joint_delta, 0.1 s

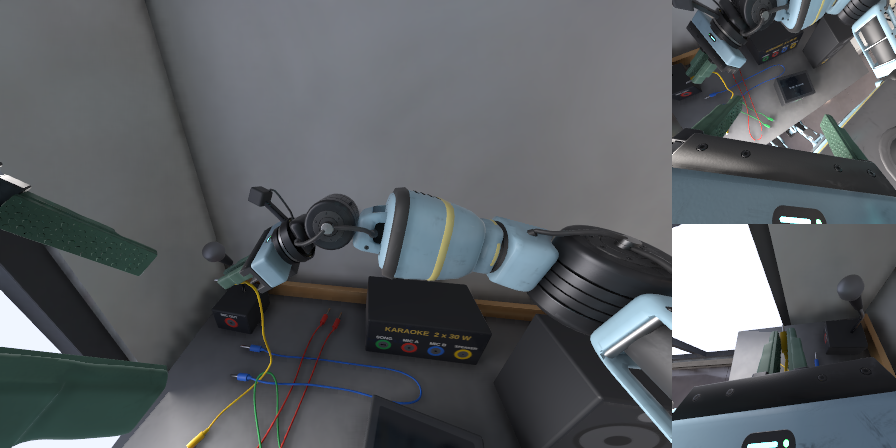R joints 119 12 -86 90 -72 38 -16, 486 179 1103, 3 84 -53, 100 -3 1, 11. L joints 125 36 -31 132 -64 102 57, 282 114 1268, 33 -53 -78, -78 -62 9, 110. Torso joints 426. Base. Camera 195 0 1362, 88 0 -48, 0 -100 0

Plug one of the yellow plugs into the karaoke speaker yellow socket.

R547505490502497482560489 L501500500499500501500500 B500500500
